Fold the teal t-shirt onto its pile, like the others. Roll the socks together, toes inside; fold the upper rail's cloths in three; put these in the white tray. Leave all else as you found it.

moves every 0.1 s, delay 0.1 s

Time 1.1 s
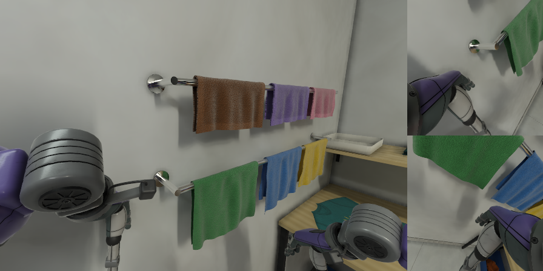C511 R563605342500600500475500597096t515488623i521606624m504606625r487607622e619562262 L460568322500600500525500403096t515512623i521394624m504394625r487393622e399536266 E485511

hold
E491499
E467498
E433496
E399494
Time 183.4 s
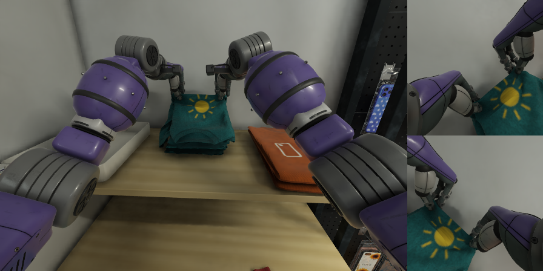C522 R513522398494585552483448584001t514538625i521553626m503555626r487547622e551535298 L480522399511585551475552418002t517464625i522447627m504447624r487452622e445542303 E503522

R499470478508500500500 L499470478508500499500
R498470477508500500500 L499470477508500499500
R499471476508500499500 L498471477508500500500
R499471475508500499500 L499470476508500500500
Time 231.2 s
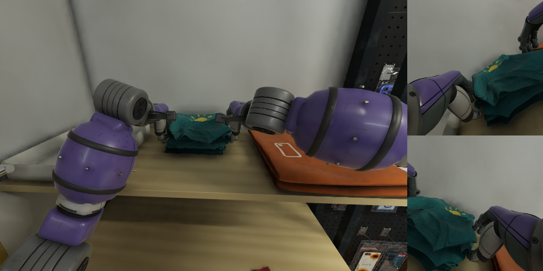C522 R519547374486584553504447585046t510516624i521577625m504577625r488578622e588529287 L471549373505590542496543410022t511472624i521435625m504435625r487434621e439575294 E503522

Rt510500501
Rt511500501 Lt507499501
Rt511500501 Lt508499501
Rt512500501 Lt509499501
Lt510499500
Rt513501500
Lt510499500
Rt513501500 L503500500t511499500i501500501
Rt513500500
Lt511499500
Rt513500500 Lt511499500
Lt512499500
Rt513499500 Lt512499499i499500499
Rt513499500
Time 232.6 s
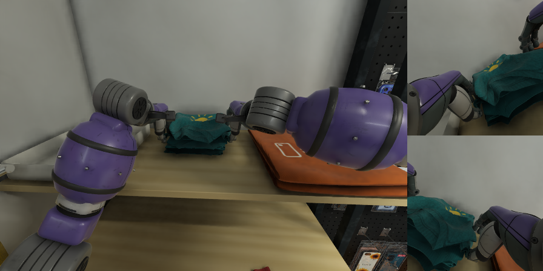C522 R520547374486584553504447585045t514517624i521577625m504577625r488578622e588529286 L471549373505590542496543410022t514472624i521435626m504435625r487434621e439575294 E503522

Lt512499499
hold
Rt514499500 Lt512499500
R496500499 L503500499
R498499499 L501499499t504497500i500502500m500502500r500505500
R500497498 L498497498t502493499i500504499m500503499r500506500
R504495496 L495494497t502491498i500505499m500503499
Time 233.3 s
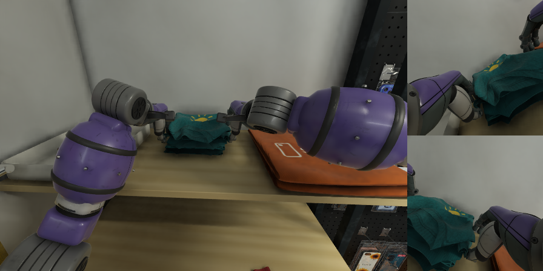C522 R520546374486584552504448585046t518516624i521577625m504577625r488578622e589529286 L470549373505590542495542410021t514471624i521435625m504436625r487437622e439575294 E503522

R508493494t507500500 L492492496t502495499m500502499r500503500
R511488491500502498500t501500500 L491489493502499500500t501499500i500501500m500501500r500502500
R512483487500503496500t491501500e507485492 L493486490503499501500t500503501
R511479484500504494500t489501500 L495483488504499501500t499507502i500495501m500497501r500493500
